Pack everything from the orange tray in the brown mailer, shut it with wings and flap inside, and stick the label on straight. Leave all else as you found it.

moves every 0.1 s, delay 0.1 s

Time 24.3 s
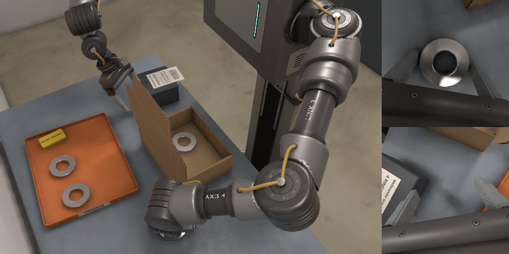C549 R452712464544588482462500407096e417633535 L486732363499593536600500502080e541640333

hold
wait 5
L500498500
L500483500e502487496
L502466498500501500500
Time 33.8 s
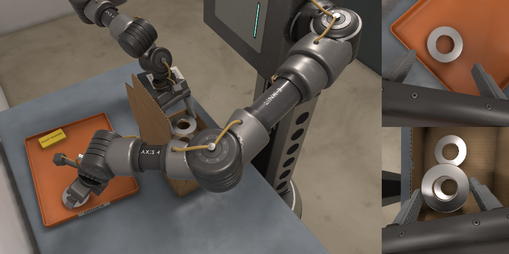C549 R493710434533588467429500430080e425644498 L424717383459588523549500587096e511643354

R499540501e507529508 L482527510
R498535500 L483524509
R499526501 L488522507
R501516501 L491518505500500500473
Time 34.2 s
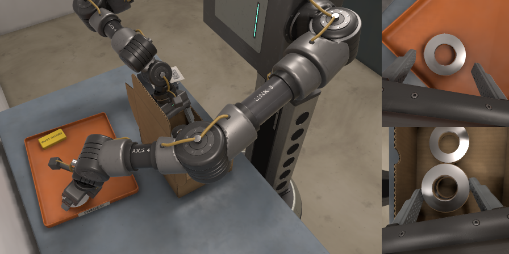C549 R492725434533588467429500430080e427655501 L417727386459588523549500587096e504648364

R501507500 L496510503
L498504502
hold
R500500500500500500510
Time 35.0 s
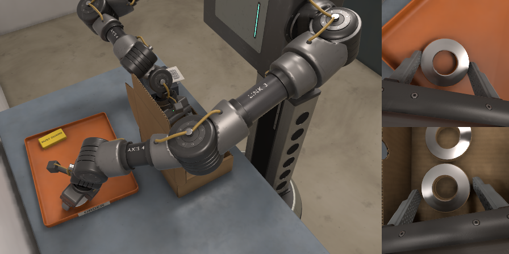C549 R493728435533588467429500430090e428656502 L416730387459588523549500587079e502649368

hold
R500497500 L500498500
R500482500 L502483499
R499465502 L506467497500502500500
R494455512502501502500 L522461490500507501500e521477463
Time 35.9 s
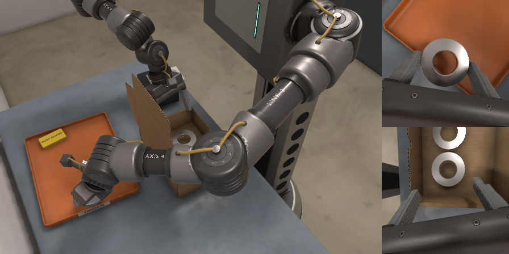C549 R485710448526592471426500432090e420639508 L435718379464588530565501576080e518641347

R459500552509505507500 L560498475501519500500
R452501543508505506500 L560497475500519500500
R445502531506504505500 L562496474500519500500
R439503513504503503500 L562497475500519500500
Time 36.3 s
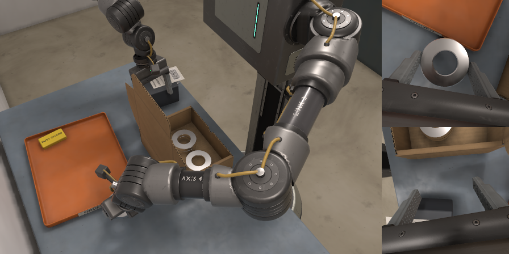C549 R466710464517596479422500437090e417632524 L458717370473588538582501557079e536639335

R438504499502502502503 L562497475500520499500
R437504489e499492512 L563497479500520499500e539484482
R437504485 L564495484501521500500
R438504484500501501500 L567494492501522500500
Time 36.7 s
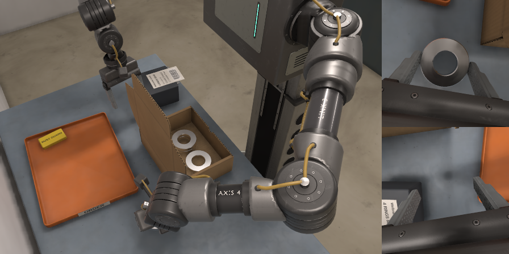C549 R442712461515597481421500439093e416629531 L482716363484588544594500534079e552634328

R439504484 L568492499500523500500
R439504483 L567490509500523500500
R438504483500501500503 L564489517500523499500
R439504483 L558489528501519499500
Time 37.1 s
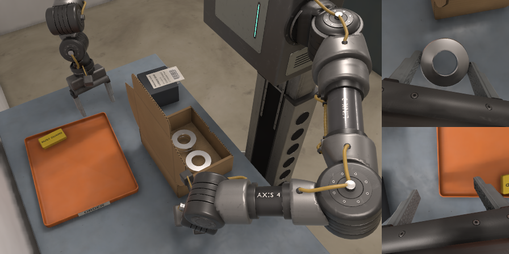C549 R418713454515597481421501439096e416628525 L507713365497589546600501505079e566630324

R439504484500501501500e501494462 L549490538501513499500
R438504483 L532492550501502500500
R440504484500501501500 L511493557501491500500e498506501
R446505485 L491495561501480500500e484510503
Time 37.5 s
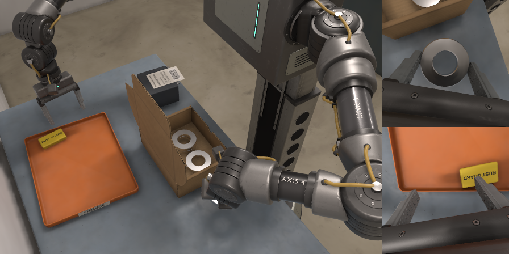C549 R395715448516597481420501440096e419627508 L520710382500589546600500500079e572631324

R454504487500501501500e521507434 L478497561501474500500e472513506
R472502491 L471499559501471500500e459517509
R488499495 L470499557501470500500e450519513
L472498553501472500500e445517517
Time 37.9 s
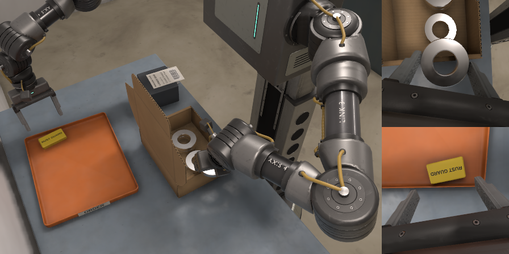C549 R383715444515597480420501441096e425629490 L510710404483589543593500536079e557637327

L477498544501478500500e449513519
L486498528501487500500e466507514
Le487503506
hold
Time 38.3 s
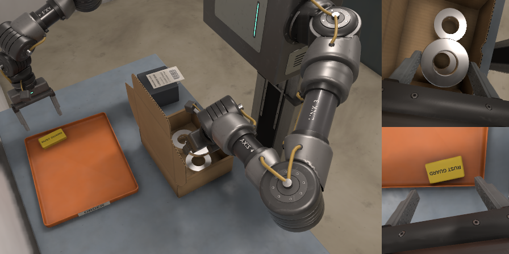C549 R383716444515597480419500441096e425629490 L503710416475588540584500554080e543640332

R501499499
hold
hold
hold
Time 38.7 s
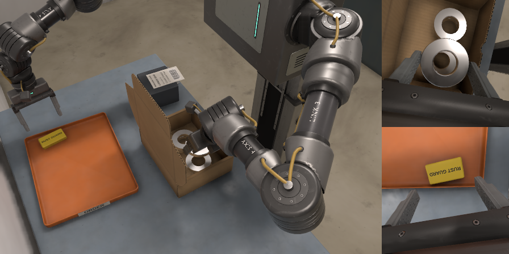C549 R383715444515597481419500441096e425629490 L504710416475588540584500554079e544641332

R504513495 L500516500
R508525489 L500532500
R510533487500501500500 L501541500500499500500
R506529489500501501500 L500535499
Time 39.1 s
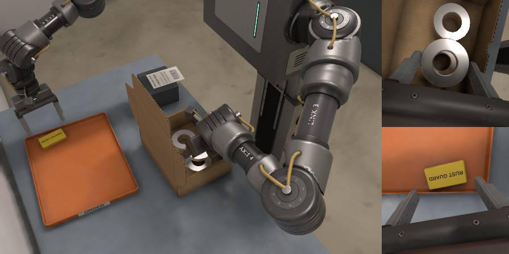C549 R385723441515597481419500441096e428635486 L503720416475588540584500554079e546649333

R505525493 L500527500e508518504
R503520496500500500473 L501517501
R502512498 L501508501
hold
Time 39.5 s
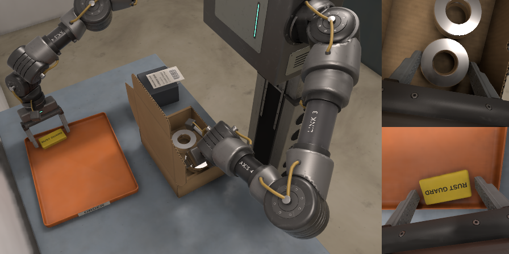C549 R386731439515597481419501441088e432642482 L503728416474588540584500554080e549654334

R501501499
R500501500
hold
L500501500500500500510
hold
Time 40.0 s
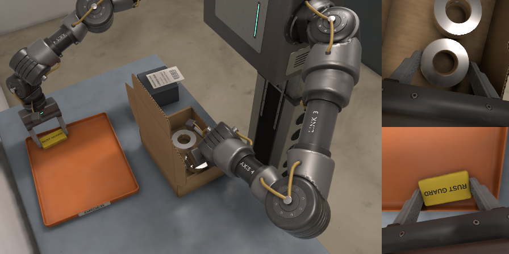C549 R387731439515597481419500441078e432642482 L503728416474588540584500555079e549654334

hold
hold
hold
hold
R500498500 L500497500
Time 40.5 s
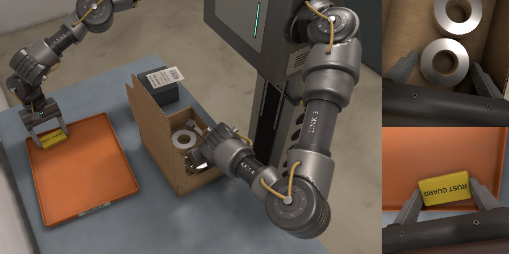C549 R387731439515597481419500441078e432642482 L503728416474588540584500555089e549655334

R501485500 L500481500
R503471502 L500465499499501500500
R514467505 L503459492498504500500
R525472508 L507463486498508499500
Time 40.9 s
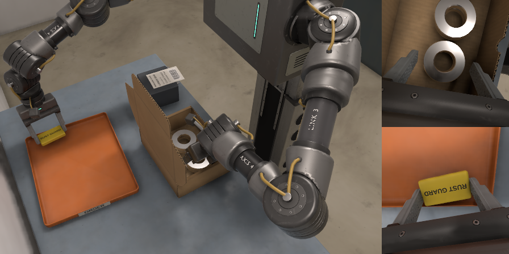C549 R388724439514597481419500442078e427634488 L504718415475588539585501553089e546647332

R533475509 L511468477497512499500
R542479511500499500500 L517476464495518499500
R551485513 L523485449493524499500e536468484
R557489515500499499500 L527491441492528499500e540471486
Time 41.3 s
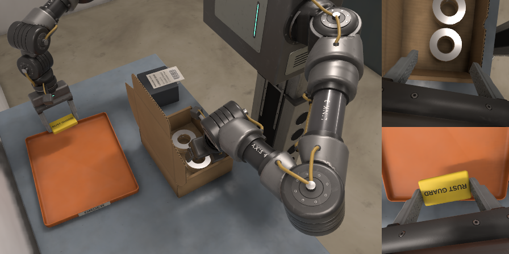C549 R403715444513597481419499441078e419630510 L510708402485591538594502533089e555634327

R559491516 L528492439492530499500e538473489
R559494517500499499500 L528492440492530498500
R559496517e498501522 L525492442492528498500
R560497517500499498500 L522492447492525498500e521480498
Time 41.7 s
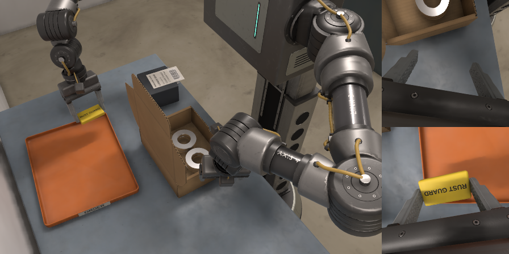C549 R425712450513597480420498440078e417631523 L521705379500595531600502494089e569625324

R560498517501499498500 L519494457494520499500e515481497
R560499516501499498500 L511497474496512499500e506486499
R560499515e500500498
R560499513e500498489 L500501499499502500500
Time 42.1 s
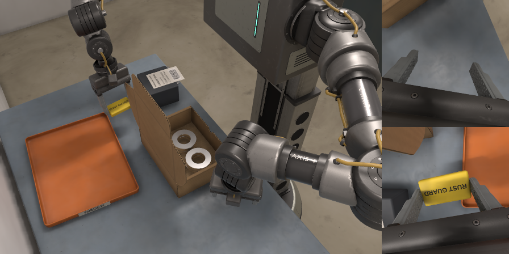C549 R447711456514597480420499440078e417632525 L526703368506596526597500476089e573620323

R559498509e501497478
R560498500500501499500e503500465
R559499491500502499500e507496449
R555499478500504499500e512491435
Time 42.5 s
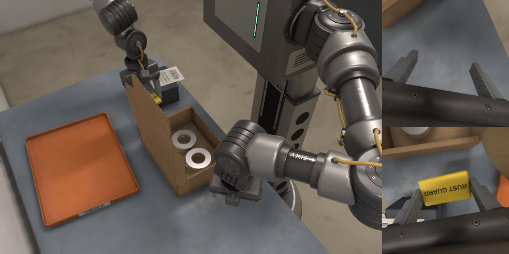C549 R470710458514597480419499441078e418631513 L526703368506597525597500475089e573620323

R548500469501505500500
R541501460501507500500
R535501455500507500500
R528501458500506500500
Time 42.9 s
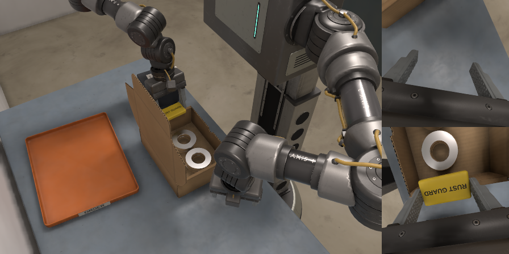C549 R487711444512597480415500448078e427630487 L526703368506597525597500475089e573620323

R521501466499505500500
R512500480
hold
hold
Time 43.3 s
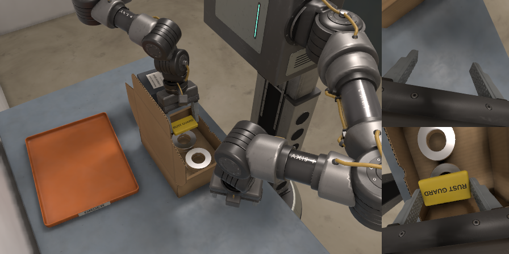C549 R493711434511597479413500452078e433630477 L526703368506597525597500475089e573620323

R499500501
R500500500
hold
L501500499
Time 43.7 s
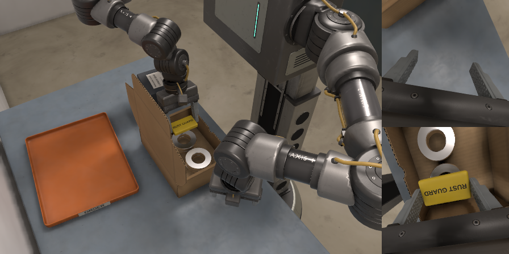C549 R493711434512597479413500451078e433630477 L526703368506597525597500475089e573620323

R501500499 L501500499
hold
R500499499
hold
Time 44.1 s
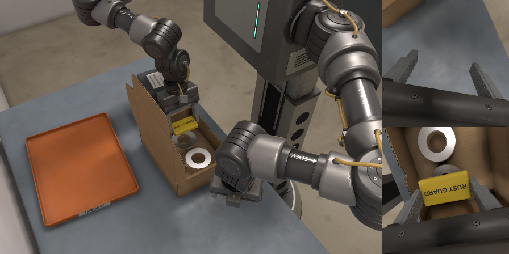C549 R493711434512597479413500451078e433630477 L526703368506597525597500475089e573620323

hold
R500503501 L500500500
R500515501
R500527501
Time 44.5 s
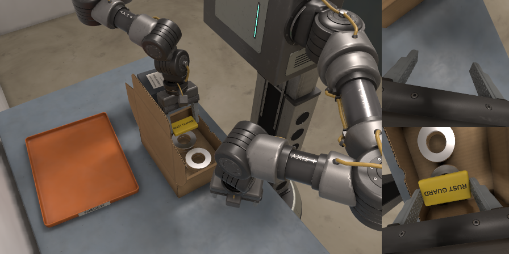C549 R493712434512597479413500451078e433632477 L526703368506597525597500475089e573620323

R499532501
R499528501e502522505
R499521501e502516504
R500515501e502510502
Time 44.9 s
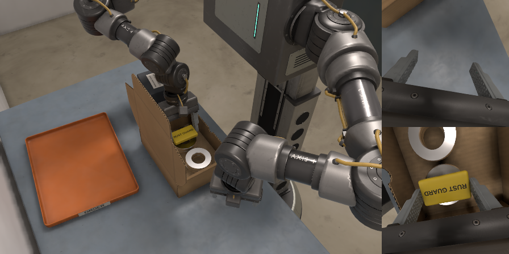C549 R492723434512597479413500451078e434641479 L526703368506597525597500475089e573620323

R500508501
R500503500500500500511
hold
hold
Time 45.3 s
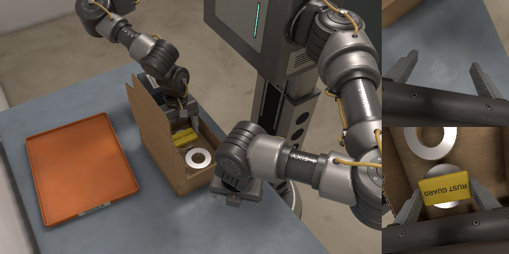C549 R492725434512597479413500451089e434642479 L526703368506597525597500475089e573620323

hold
hold
hold
R500497500
R500482501
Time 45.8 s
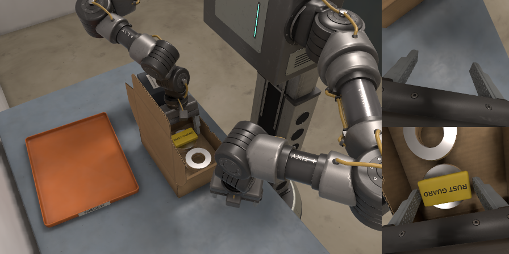C549 R492725434511597479413500451089e434642479 L526703368506597525597500475089e573620323

R498465503500499500500
R490458514500492500500
R480463528500485499500
R471475541500478499500
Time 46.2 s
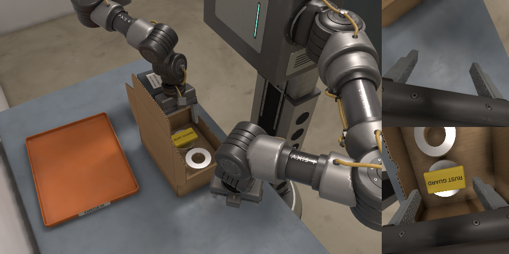C549 R489712439514597480418500443089e429631484 L526703367506596526597500475089e573620323

R465484549500475499500 L499499501
R464490552500473499500
R463491552500472499500e480486571
R465491550500472500500
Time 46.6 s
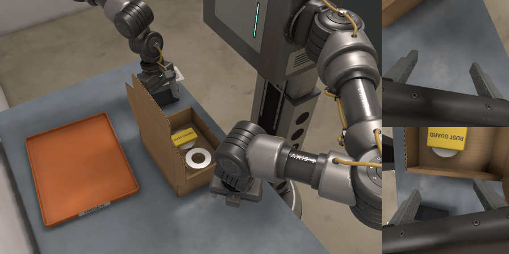C549 R475706458521597485442500419089e418626509 L526703368506597525597500475089e573620323

R465491550500473500500
R468492545500476500500
R473494537500480499500
R484496522500488500500
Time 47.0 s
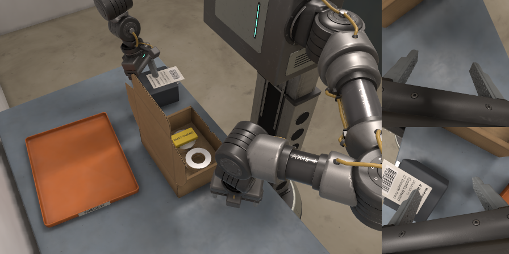C549 R462703475525597492471499404089e416621531 L526703368506597525597500475089e573620323

R494499509501495500500
hold
hold
R500500500500500500500
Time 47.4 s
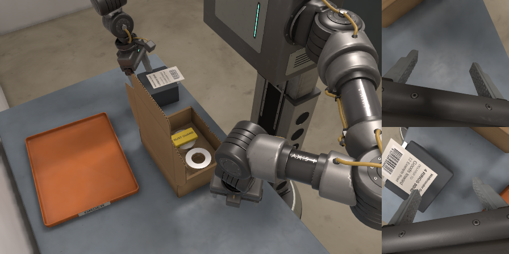C549 R461703477525597494475500403089e416621533 L526703367506597525597500475089e573620323

hold
hold
B497500500
B487500501
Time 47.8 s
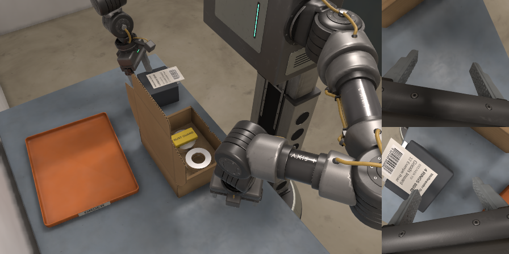C549 R461703477525597494475500403089e416621534 L526703368506597525597500475089e574620323

B474500501
B460500501
B449500501
B441500502
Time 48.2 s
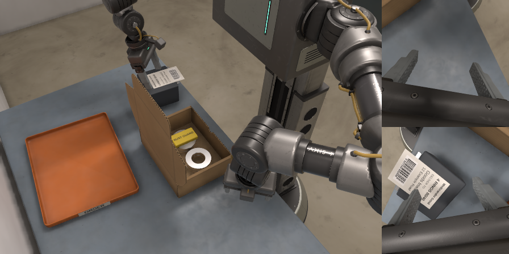C549 R473703484526596494476500403089e429621540 L540703375506596526597500476089e588620331

R502499501 B437500503
B436500504
B438500504
B445500503
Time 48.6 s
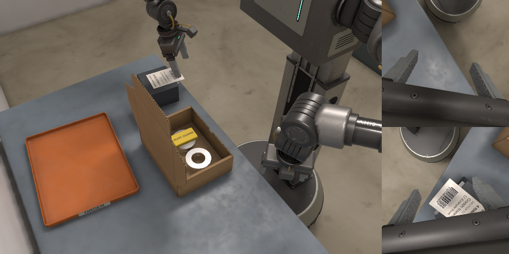C549 R497703497525597494477500403089e451621553 L564703389506597525597500477089e612620345

B453500503
B464500503
B478500502
hold
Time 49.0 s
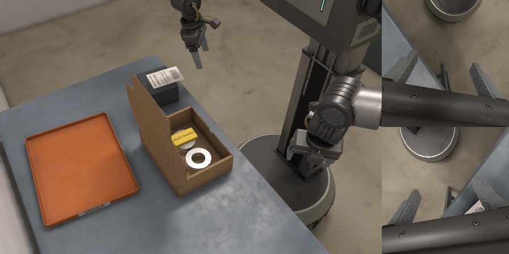C549 R511703505525597494478500403089e464621560 L578703397505597525597501478089e626620353

hold
hold
hold
hold
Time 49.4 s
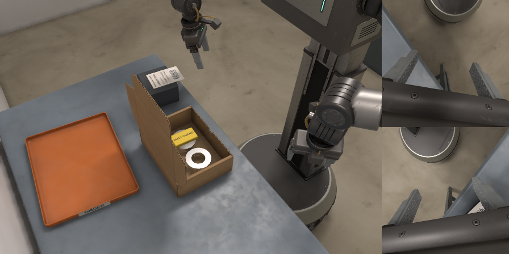C549 R509703504526597494478500403089e464621560 L577703397506596526597500478089e626620353

R492489492499487502494 L488489498499513502493e482485501
R480480482498474505487e502468476 L473480493497526504486e464466504
R470472473497464506500e503457470 L459472489496536506500e453453509
R468471472496462507489e506454469 L456471487495539506484e456457512
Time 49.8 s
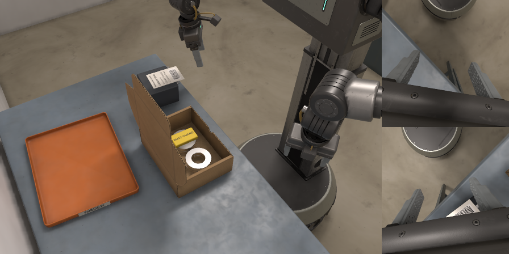C549 R504697499522598499505497400076e464612553 L570697395508598521588503452075e616610355

R469468472496460507500e509457471 L456468488495541507500e459459515
R470468473496460507493e513453471 L458468490496541507493e463461518
R470469471496460507500e515458472 L458469490496541507500e466465519
R467471469496460507494e515464474 L454471489496541507494e467472520
